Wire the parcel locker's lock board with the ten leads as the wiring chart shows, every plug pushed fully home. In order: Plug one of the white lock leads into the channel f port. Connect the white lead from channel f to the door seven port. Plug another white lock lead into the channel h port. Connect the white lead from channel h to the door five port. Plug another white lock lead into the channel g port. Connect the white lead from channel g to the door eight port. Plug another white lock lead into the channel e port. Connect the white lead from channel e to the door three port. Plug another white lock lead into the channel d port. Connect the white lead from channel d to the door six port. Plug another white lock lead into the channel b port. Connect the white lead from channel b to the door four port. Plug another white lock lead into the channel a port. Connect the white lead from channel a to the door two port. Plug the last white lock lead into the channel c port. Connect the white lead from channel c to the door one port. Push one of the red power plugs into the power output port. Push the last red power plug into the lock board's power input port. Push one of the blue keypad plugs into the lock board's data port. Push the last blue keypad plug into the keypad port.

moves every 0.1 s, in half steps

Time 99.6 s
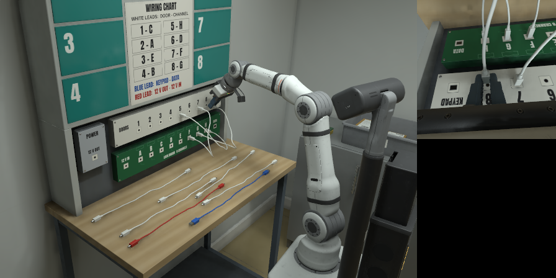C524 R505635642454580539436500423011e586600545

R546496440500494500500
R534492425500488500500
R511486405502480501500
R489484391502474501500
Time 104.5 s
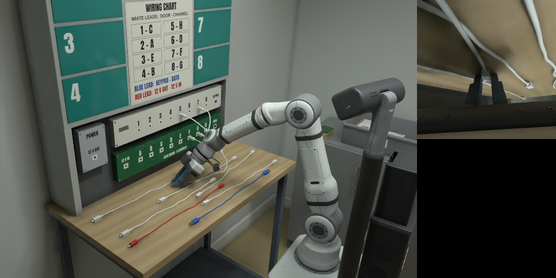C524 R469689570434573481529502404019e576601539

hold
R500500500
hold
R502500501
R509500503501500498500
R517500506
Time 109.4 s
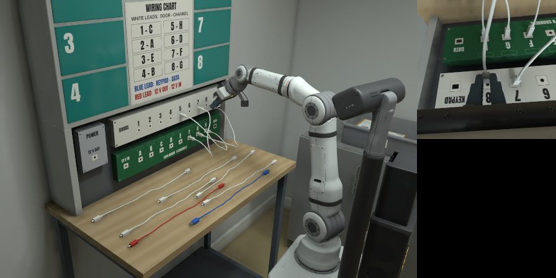C524 R506634641448573544436500423011e590598540

R482498517502500501500
R485498512
R486500510
R485498514
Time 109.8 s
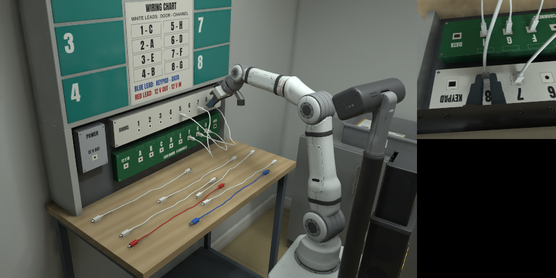C524 R503634643448573544436500423011e587599543

R482500515
hold
R488500511
hold
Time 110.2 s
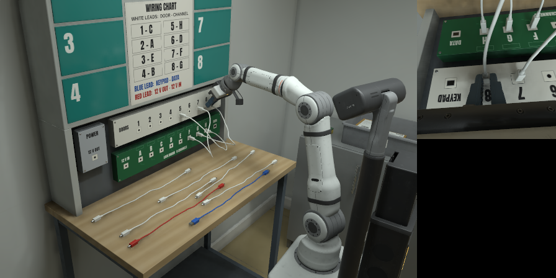C524 R502634644448574544436500423011e586600545

hold
hold
R494500504
R497500501501500503511
hold
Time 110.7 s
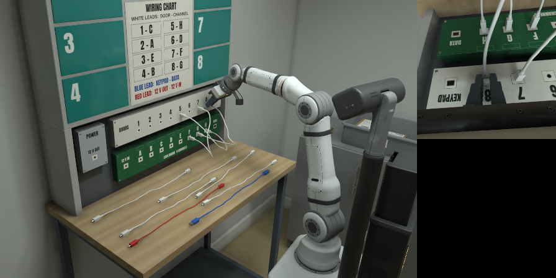C524 R502634644448573544436500423011e586600545

hold
R497500501502500501500
R503496499
R512480489500502500500
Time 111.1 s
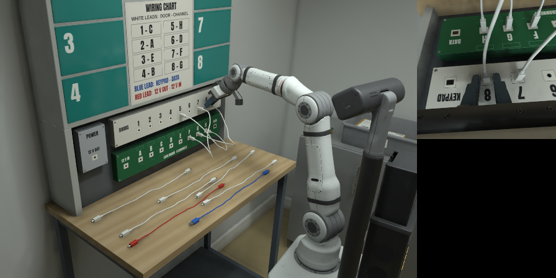C524 R502634644448573544436500423022e587600544

R522460478500504500500
R530442455502516501500
R533436435502528501500
R527448414502536501500
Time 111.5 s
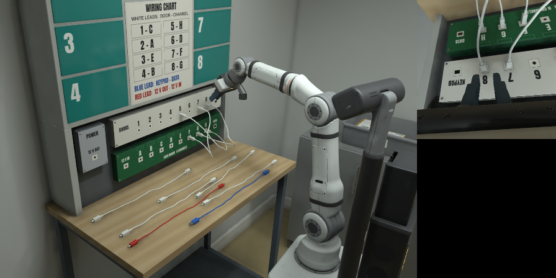C524 R507624637452572550428501430022e592598536

R518468405499540502500
R507490399499540502500
R499504398502542501500
R489520401502542501500
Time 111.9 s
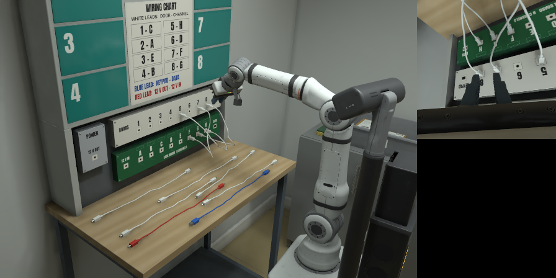C524 R509621617468572562412501453022e600596525

R481532407502540501500
R474548415501540503500
R468560421501540503500
R460572431502542501500
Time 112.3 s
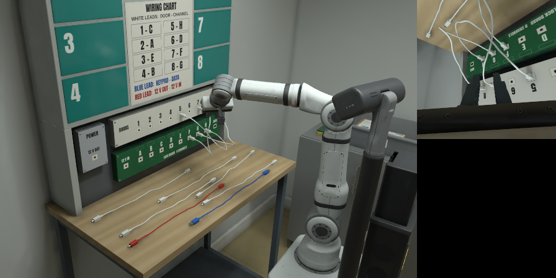C524 R505630599486570570402500480022e599596525

R459578442500542500500
R456584455500542500500
R454588467502540501500
R451594483502540501500
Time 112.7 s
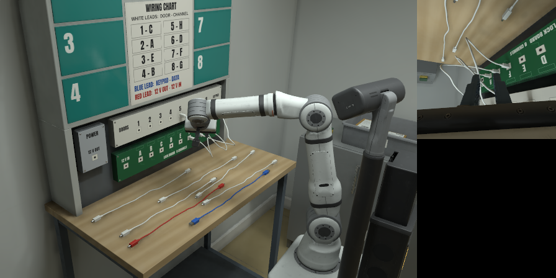C524 R495648589509569572401500512022e583598528

R453598495502540501500
R455600508500540500500
R456602517500540500500
R459600528500540500500
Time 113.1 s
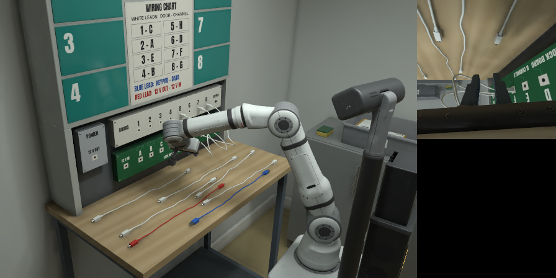C524 R486668590529568567408500540022e560606532

R464592532500536500500
R471570528500528500500
R481548519502520501500
R490524511502512501500
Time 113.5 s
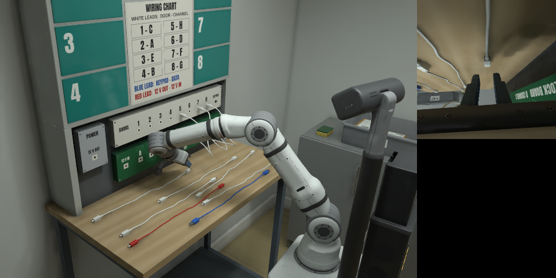C524 R481681595541568561417500556022e544616538

hold
hold
hold
hold
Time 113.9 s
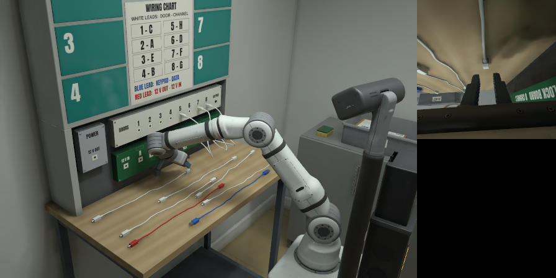C524 R480682596542568560418500557022e542618539

R505516504
R508532509498498499500
R508538509
R504532506
